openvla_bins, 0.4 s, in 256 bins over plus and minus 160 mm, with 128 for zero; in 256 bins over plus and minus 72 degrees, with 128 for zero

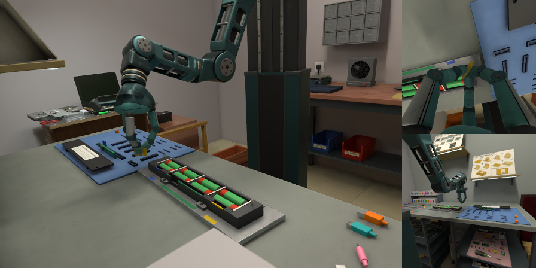R -155 32 724, 7 95 29, 15 -30 94, 3, tips 0 -13 152, 7 4 151, -8 4 151. Base. Camera 1161, -8 -95 -29

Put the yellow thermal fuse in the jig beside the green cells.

174 139 75 122 74 113 0 128 128 128 129 127 128 128 128 128 128 128 128
